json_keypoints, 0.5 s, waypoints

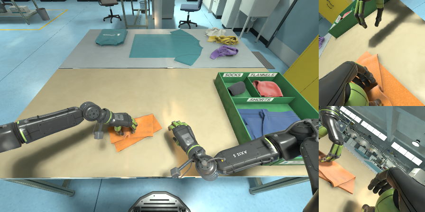R 402 -63 877, 54 23 -81, 74 33 59, 33, tips 15 23 125, 21 71 125, 4 71 125, -12 71 122, -28 73 109. L 432 163 835, -1 0 -100, -31 95 1, 36, tips 15 -22 124, 21 -72 125, 4 -73 125, -13 -73 122, -27 -75 109. Base. Head 0 50. Camera 100 1 1439, 64 0 -77, 0 -100 0
{"right": {"points": [337.1, -90.7, 974.4, 381.9, -71.3, 861.6, 421.2, -54.0, 892.6], "thumb": [15.5, 22.6, 124.5], "index": [21.1, 70.6, 125.4], "middle": [3.8, 70.5, 125.3], "ring": [-12.4, 71.4, 121.8], "little": [-27.6, 73.3, 109.3]}, "left": {"points": [433.2, 162.7, 954.9, 423.4, 189.7, 835.2, 440.7, 136.9, 834.7], "thumb": [14.8, -21.7, 124.0], "index": [21.2, -71.8, 124.9], "middle": [3.8, -72.7, 124.8], "ring": [-12.6, -73.3, 121.6], "little": [-27.4, -74.7, 109.4]}, "base": [0.0, 0.0, 0.000], "head": [0.001, 0.872]}

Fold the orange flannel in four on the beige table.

{"right": {"points": [334.3, -86.3, 972.0, 379.3, -66.7, 859.4, 418.5, -49.4, 890.5], "thumb": [15.3, 22.2, 124.5], "index": [21.1, 71.4, 125.5], "middle": [3.8, 71.4, 125.3], "ring": [-12.4, 71.0, 121.9]}, "left": {"points": [433.0, 163.1, 947.0, 423.8, 188.7, 827.2, 440.3, 138.6, 826.9], "thumb": [15.3, -24.7, 123.5], "index": [21.2, -70.8, 124.9], "middle": [3.7, -72.6, 124.8], "ring": [-12.6, -69.8, 121.6], "little": [-27.4, -71.2, 109.4]}, "base": [0.0, 0.3, 0.000], "head": [-0.011, 0.875]}
